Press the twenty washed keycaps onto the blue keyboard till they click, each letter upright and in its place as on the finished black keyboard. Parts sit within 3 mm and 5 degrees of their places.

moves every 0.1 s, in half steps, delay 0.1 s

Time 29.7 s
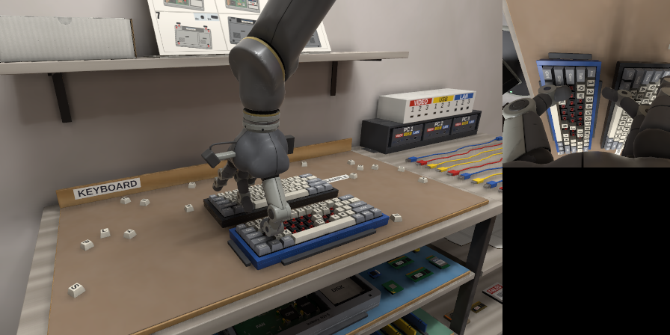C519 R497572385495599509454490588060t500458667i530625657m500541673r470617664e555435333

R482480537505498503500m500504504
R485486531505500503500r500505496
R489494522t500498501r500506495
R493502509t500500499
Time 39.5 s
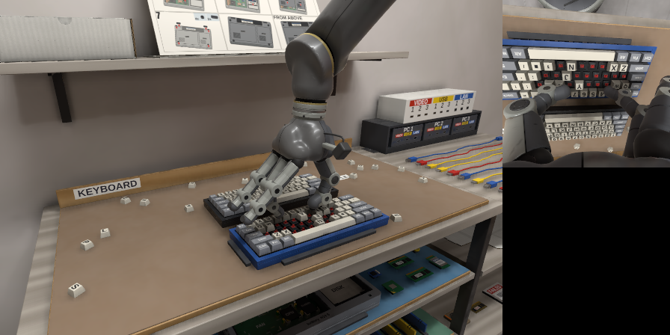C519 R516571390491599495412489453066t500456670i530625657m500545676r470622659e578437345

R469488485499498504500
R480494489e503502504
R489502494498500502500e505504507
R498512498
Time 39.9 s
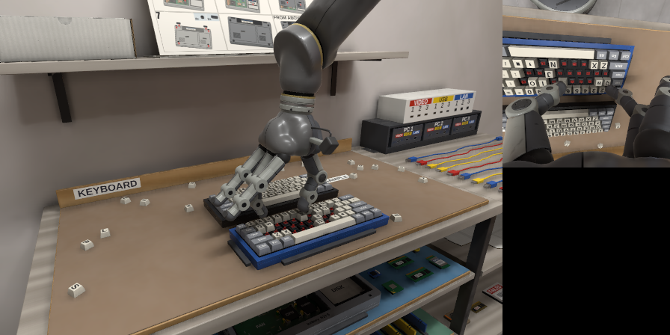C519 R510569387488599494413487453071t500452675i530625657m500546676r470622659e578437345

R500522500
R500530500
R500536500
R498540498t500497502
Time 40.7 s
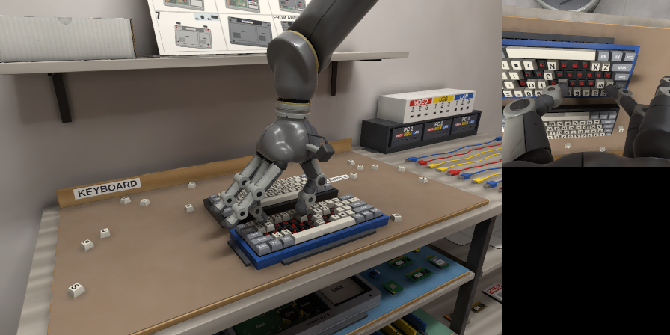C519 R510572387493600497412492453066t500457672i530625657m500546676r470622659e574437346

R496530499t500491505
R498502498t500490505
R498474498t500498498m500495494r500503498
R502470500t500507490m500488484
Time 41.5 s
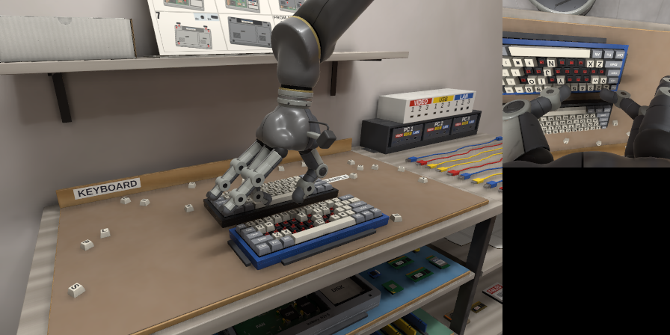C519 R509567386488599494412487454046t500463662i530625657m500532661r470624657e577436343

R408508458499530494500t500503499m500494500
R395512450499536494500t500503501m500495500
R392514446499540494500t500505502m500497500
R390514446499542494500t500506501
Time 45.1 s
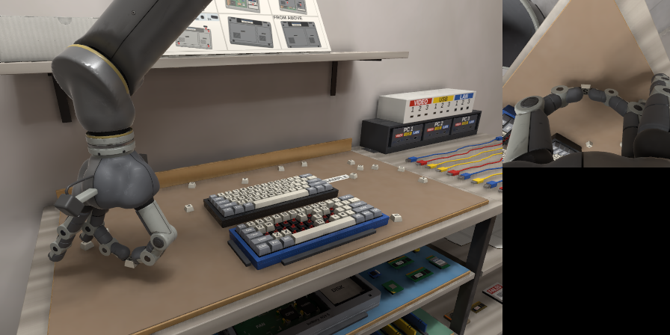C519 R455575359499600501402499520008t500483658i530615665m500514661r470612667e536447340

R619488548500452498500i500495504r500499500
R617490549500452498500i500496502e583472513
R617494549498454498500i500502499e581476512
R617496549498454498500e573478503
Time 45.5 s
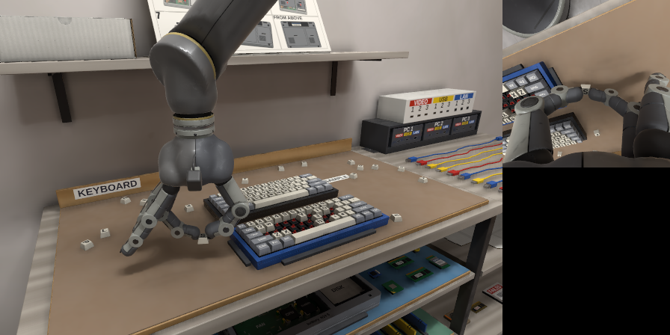C519 R481572370499600501402499482008t500483658i530609669m500514661r470610668e555439342

R604498543500460498500e561482499
R588502535500470498500e549488501
R561508527500480498500e531496501
R537510516500490498500e515500504
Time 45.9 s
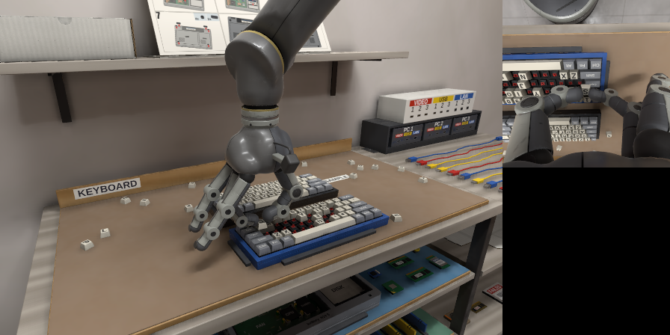C519 R503572379499600500411499455008t500483658i530615665m500514661r470610668e566436342

R517506507e505500503
R504502501e500500502
hold
hold
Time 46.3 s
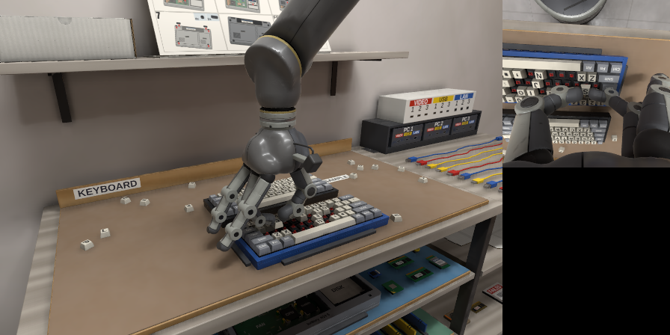C519 R507574380500600500412499453008t500483658i530615665m500514661r470610668e567436342

R498508500
R500516500
R500516500
R500512498
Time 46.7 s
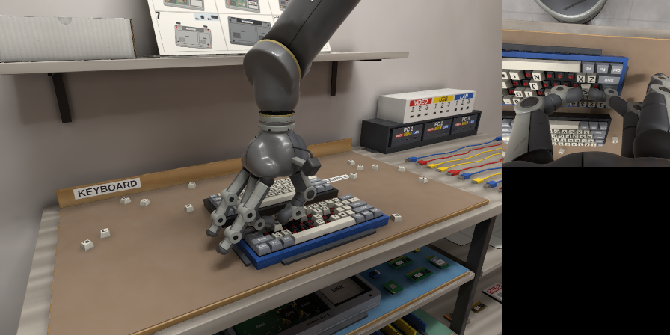C519 R506576380500600500412500453008t500483658i530615665m500514661r470610668e567437343

R500506498502500500500
R500504500t500502499
Rt500501499i500504497m500498498r500504498
Rt500499499i500505496m500501499r500509494
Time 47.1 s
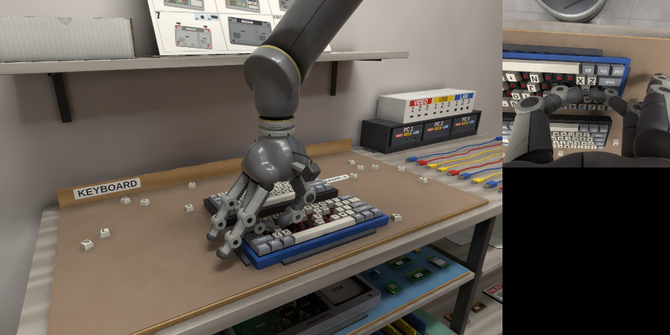C519 R506577380500600501412500453007t500483658i530615665m500513661r470610668e566438344

Rt500498500i500509492m500503500r500512491
Ri500505495m500504500r500510492
Ri500505496
R500498500t500497500i500505496m500504500
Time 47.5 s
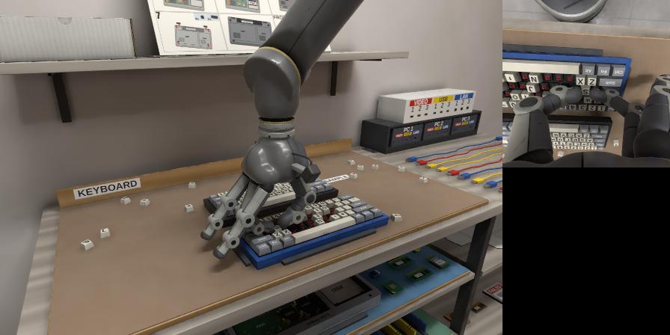C519 R506577380500600500412500453011t500481658i530620661m500516660r470622659e566438344

R500494500t500488501m500511500
R500488500t500486500m500514500
R498486498
R498488498
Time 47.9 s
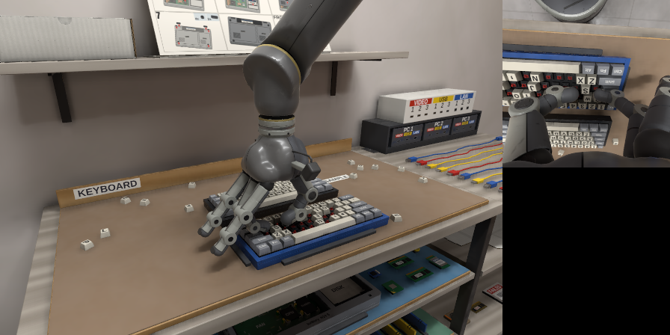C519 R506576380500600501412500453034t500471658i530625657m500528660r470625657e566437343

R500494500t500497500
hold
hold
hold
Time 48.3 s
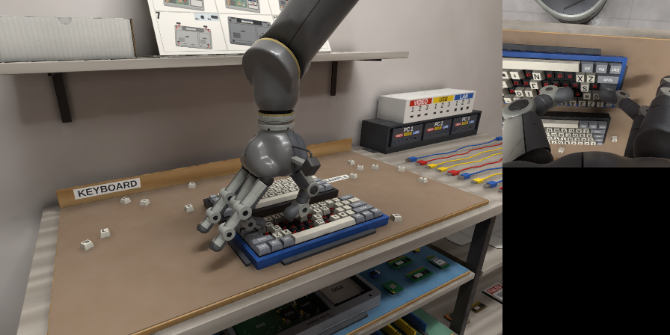C519 R506575380500600500412500453042t500466658i530625657m500531660r470625657e566436342

R487488494497500505500t500497500m500503500
R474478486493500509500t500494507m500511513
R465478481494500513500t500488516m500510515
R463482482494500513500t500488515
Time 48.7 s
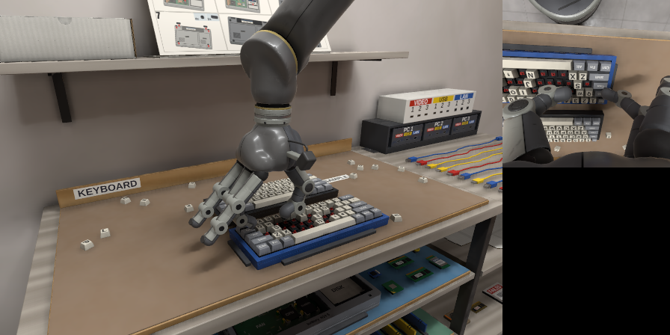C519 R502571378495600497412495453054t500462662i530625657m500539668r470625657e568436342

R469486485494500511500m500504505
R480492491495500509500t500495504
R491498495t500500501
Rt500502499
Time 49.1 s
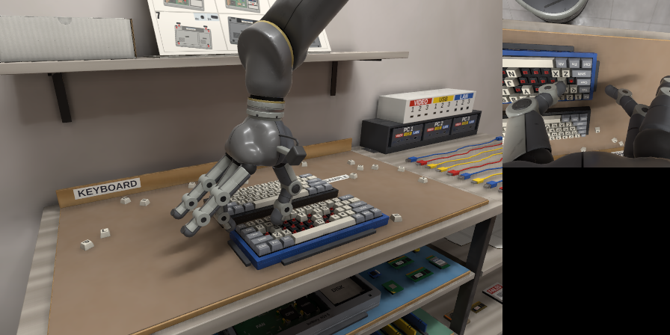C519 R496569375488599494413487453072t500450676i530625657m500545676r470625657e569436342

R500506500
R500512500
R500522500
R500530500
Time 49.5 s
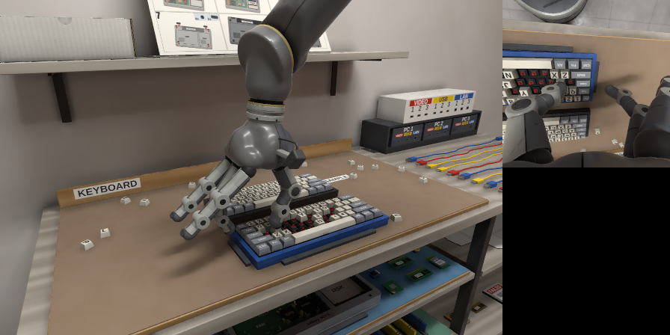C519 R496571375488599494412487453069t500453674i530625657m500545676r470625657e569436343

R498538498
R498542498t500498501
Rt500497502
Rt500496503
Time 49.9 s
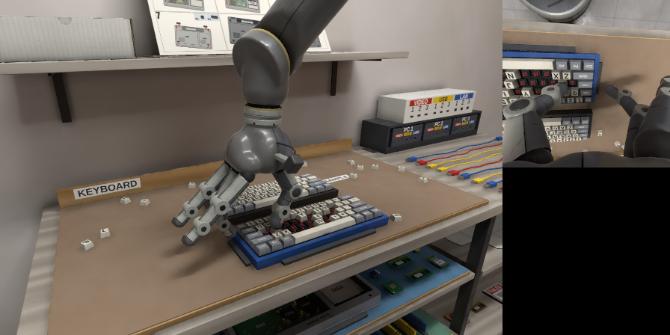C519 R497572375492600497412492454067t500455672i530625657m500545676r470625657e566437342

hold
Rt500495504
R498530498t500494504
R498502498t500494505
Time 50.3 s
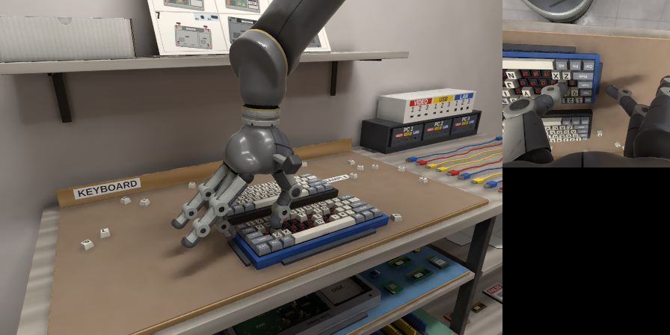C519 R497572375493600498412493454068t500455673i530625657m500545676r470625657e565437342

R498474498t500500498m500496494
R500470500t500508490m500488484
R502480502t500512483m500488485
R510494513497504505500t500511486m500490491
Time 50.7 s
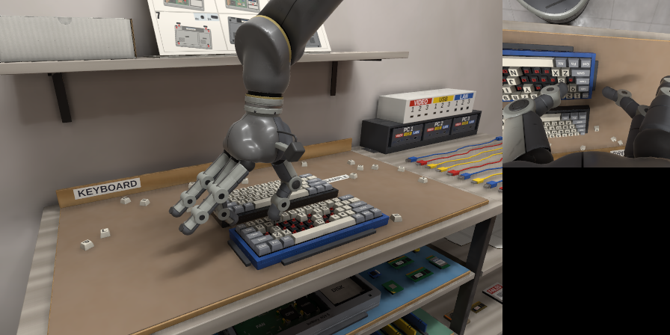C519 R496567374489599495412488453055t500458669i530625657m500536665r470625657e569435340

R523498529498510502500t500508492m500491498
R543500554498528500500m500487500
R561504578498546498500t500503500m500493500
R573510594496562501500t500504501m500494499
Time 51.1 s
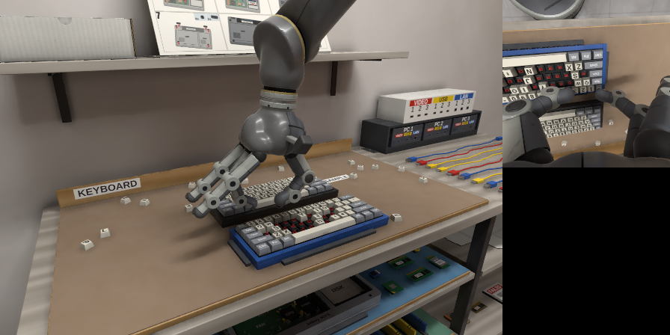C519 R505567386487599495405487473031t500468657i530625657m500522661r470625657e573435342

R578510599496572501500t500505501
R580510599496574501500t500506501
R578510597496574501500t500505500e522514525
R576510597496574503500t500505500m500499500
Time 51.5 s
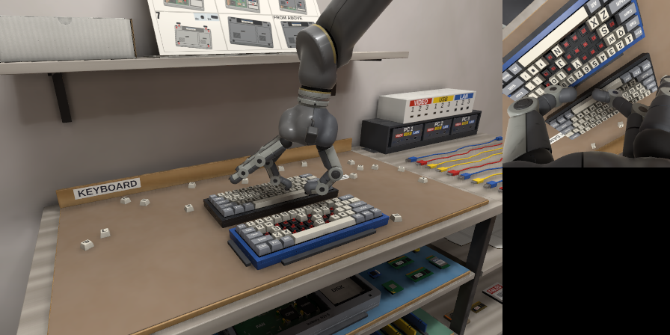C519 R523569408485599499406486530022t500474658i530625657m500520660r470625657e578438347

R576510595497574505500t500505499
R575512594497574505500t500501499i500498501m500497499r500499501
R576512595495574505500t500502500i500499500m500500501r500500499
R576512595495574507500t500501499i500499501m500498499r500499501
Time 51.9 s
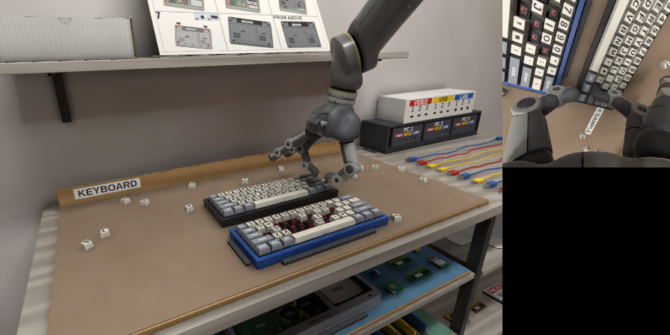C519 R537571427483598504433485573018t500477658i530623658m500518659r470624657e580442352

R576512595495574507500t500501500i500502499m500501500r500501499
R576512595493574509500t500501500m500501500r500504497
R576512597493572509500r500502498
R578512599493572509500
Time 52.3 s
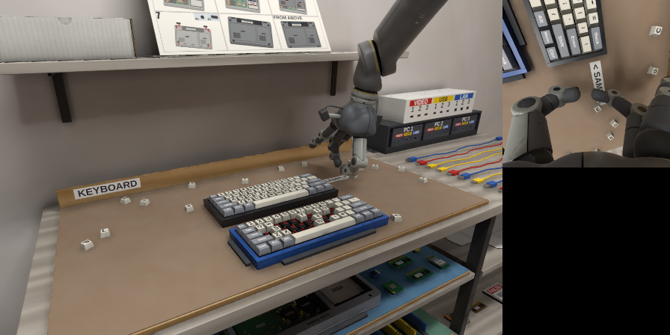C519 R555574450480598509485488598017t500478658i530625657m500519660r470624658e583450362

R576512597494568511500
R568512585495556509500
R555512570497542507500e520548535
R534508547501524504500
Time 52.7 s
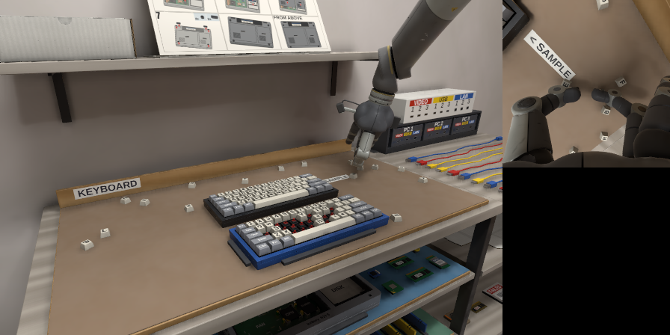C519 R572577472479597513537496593017t500479658i530625657m500519660r470624657e587465375

R521504529502510502500
R508502513
hold
hold
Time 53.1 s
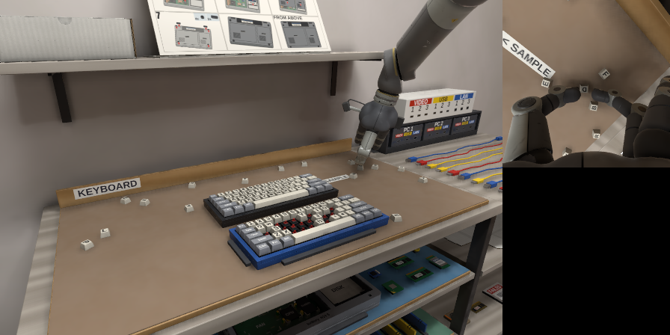C519 R575578476478597515541495591017t500479658i530625657m500519660r470624657e588468377

hold
hold
hold
R500508500
R502516500
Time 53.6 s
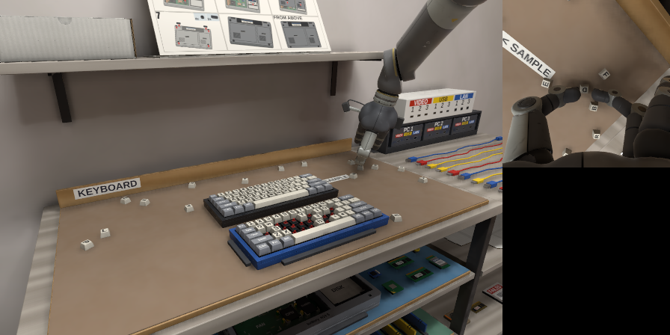C519 R575578476479597515541495591017t500479658i530625657m500519660r470624657e588468377

R502520500
R500516500t500504500m500496500
R500510500t500505500
R500506500m500495500
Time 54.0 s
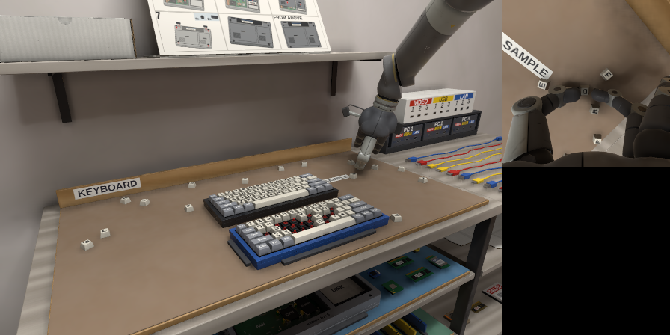C519 R575582476478597515541495591014t500480658i530625657m500517660r470624657e589469378

Rt500504500m500495500
Rt500503500m500495500
Rt500500499i500499501m500498499r500499501
R498500498i500496503m500498498r500495505
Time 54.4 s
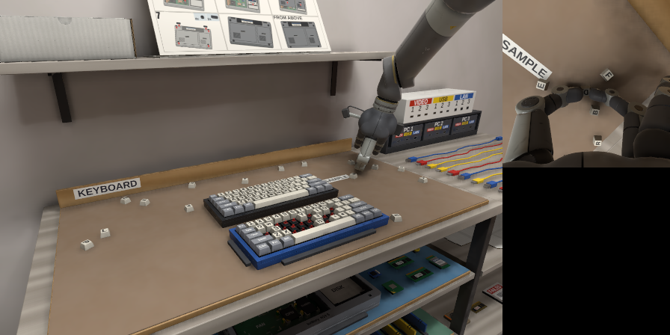C519 R575582476479597515541495591008t500483659i530625657m500514661r470624657e589469378

R495490491500498500500i500495505r500493506
R487476480502494500500t500502499i500495504m500496498r500495504
R469466454506476497500i500493506m500497499r500498502
R450466427509454493500r500501499
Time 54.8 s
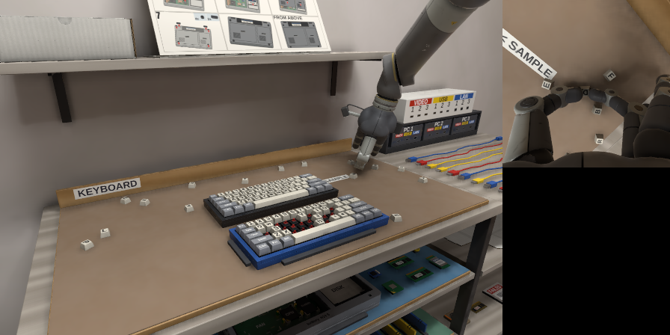C519 R573579472478596515536494593009t500482658i530619662m500514660r470616665e588463374

R439472410513440490500i500496503
R435478407515432490500i500501499
R437484407515428490500i500502498r500497502
R437488409514428488500
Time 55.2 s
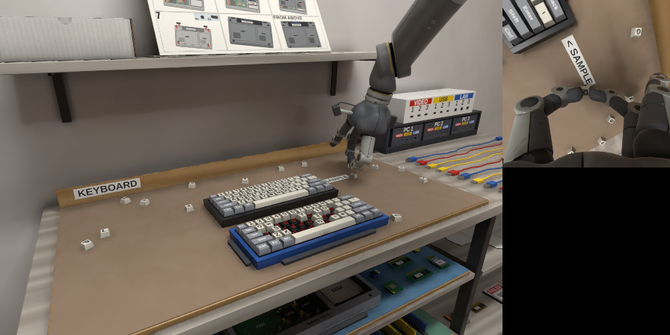C519 R559573452478596516488482598009t500482658i530613667m500514660r470617664e587448360

R437492411512428488500r500496503
R437492411510428486500
R440494412506428485500
R438496413501428484500
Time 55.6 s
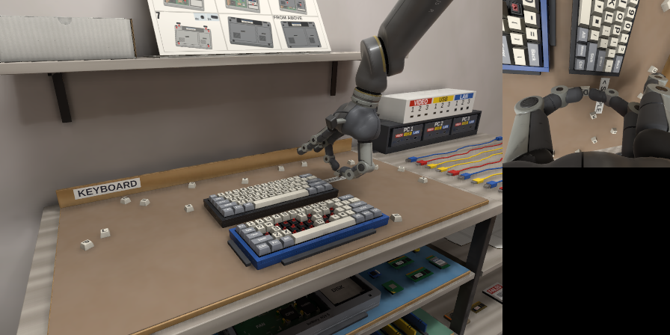C519 R547571434479597514442476578009t500482658i530612668m500514660r470613666e585441352

R438498415496426484500
R438498415491426483500e483494493
R436500413489426483500
R436500413486426486500
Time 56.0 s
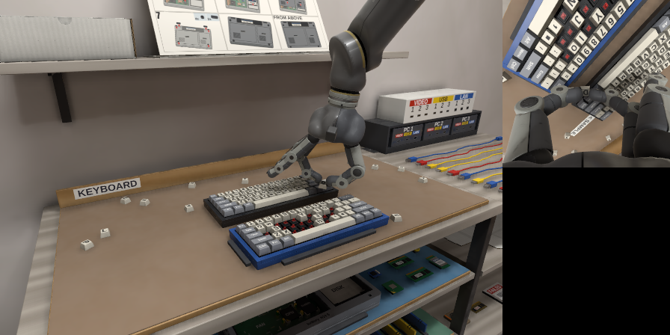C519 R532571412488599502404488525009t500482658i530612668m500514660r470612667e580438347

R434502411480426487500
R434504413476428490500
R439508420474440492500
R449510431477454494500
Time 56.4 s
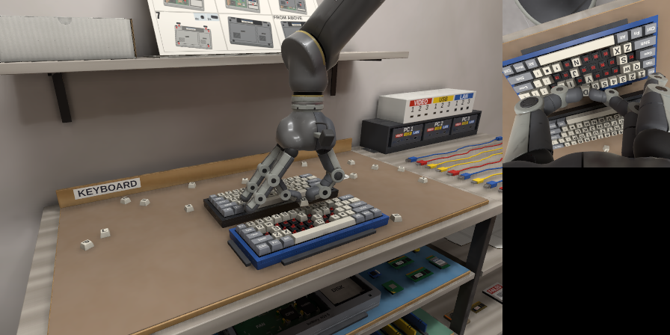C519 R518571392501599484405496470009t500482658i530612668m500514660r470612667e572442352

R464512453483474497500
R480512473491490497500
R492506489
hold
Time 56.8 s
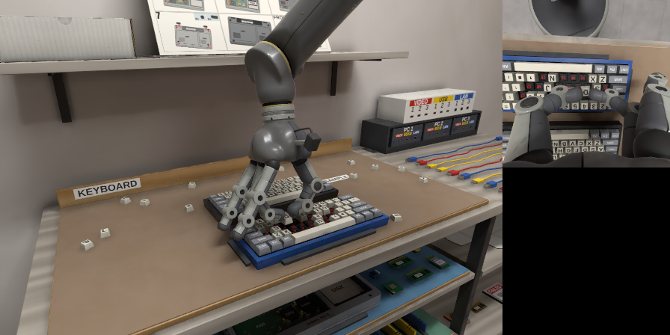C519 R511574382508597475411496454009t500482658i530612668m500514660r470612667e568445355

R500500500
hold
hold
R500504500498504502500
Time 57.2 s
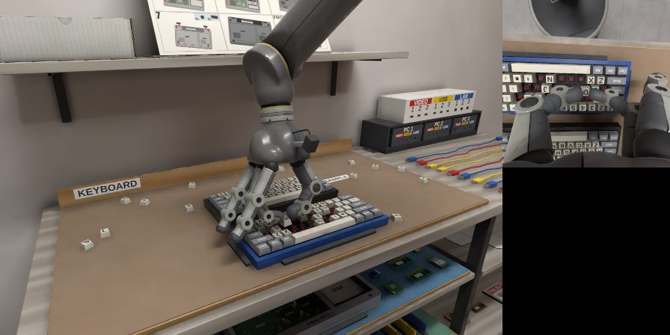C519 R511574382508597475411496454009t500482658i530612668m500514660r470612667e568445355

R500510500498506502500
R500512500
R498510498
R500506500
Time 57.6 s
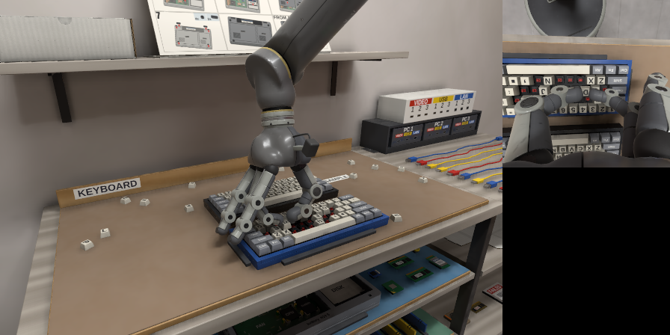C519 R511576382506596474410494457009t500482658i530612668m500514660r470612667e568446357

Ri500504497
R500502500t500501500i500501499m500499500
Rt500499500i500501500m500501500
Rt500498500m500502500
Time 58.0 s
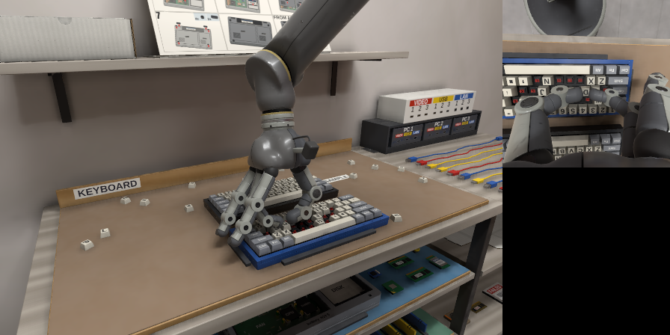C519 R511577382506596474410494457009t500482658i530611668m500514660r470612667e568446357

Ri500501499
Ri500499500m500502500
R500498500t500497500i500501500m500504500
R500496500t500488501i500505496m500512500r500505496
R500492500502500500500t500486500i500510493m500515500r500509493
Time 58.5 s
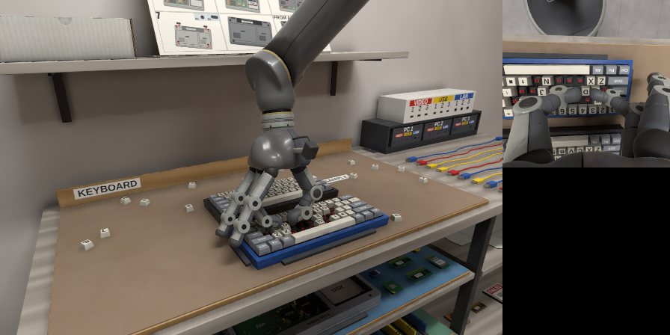C519 R511576382506596474410494457013t500480658i530611668m500517660r470612667e568446357

R500492498510498502500i500510492r500509492
R500494498519498505500i500508493r500507494
R499494496525496506500
R500496498528496508500i500503497r500503498
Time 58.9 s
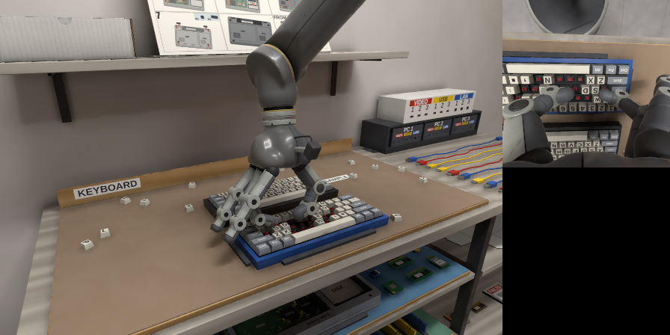C519 R511575382505598482410496456040t500468658i530622660m500531660r470621659e569442352

R500496498523496506500
R500496498517498503500
R500498500509500503500
hold
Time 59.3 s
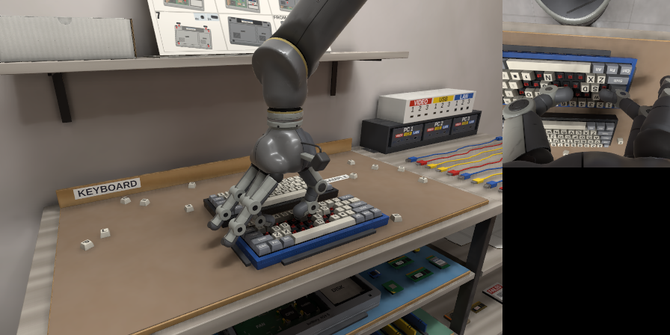C519 R510574382500600500412500453042t500466658i530624657m500532660r470625657e569436342

hold
hold
R487490492497500505500t500497501m500503501
R472480486495500509500t500494507m500512513
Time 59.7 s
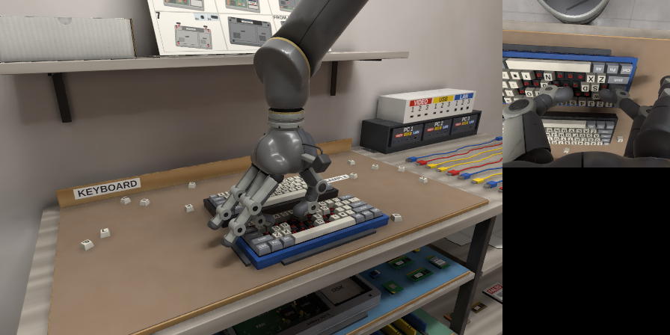C519 R510574382499600500412499453042t500466658i530624657m500532660r470624657e569436342

R465478483494500513500t500487516m500512516
R462480480492500513500t500490514
R469486485494500511500m500503505
R478494489495498509500t500497504
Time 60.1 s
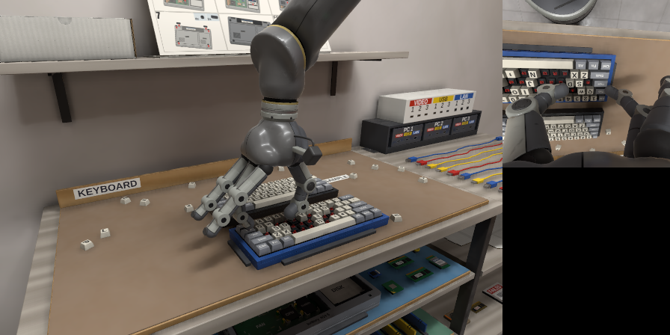C519 R502569378490599495412489453067t500454673i530624657m500545676r470624657e571435341

R491498495
R498500500t500502498
R500506500t500501499
R500512500
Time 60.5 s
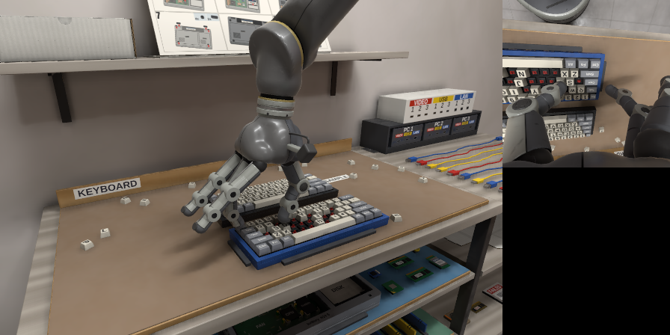C519 R500569377488599493413486453070t500453675i530624657m500546677r470624657e572436342

R500522500
R500530500e497514521
R498538498e498518527
R498540498t500497501
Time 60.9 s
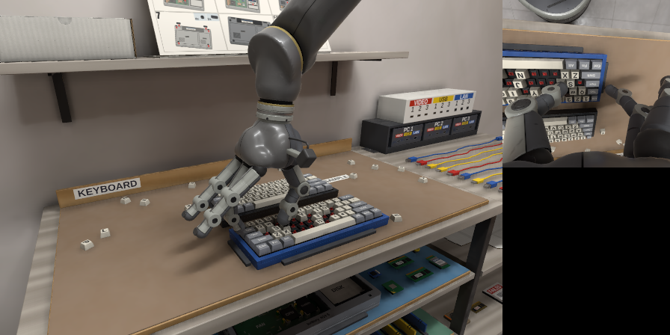C519 R501571377490599495412489453067t500455673i530624657m500546677r470624657e570436343

R496540499t500496502
Rt500495503
Rt500494504
R498536498t500493504
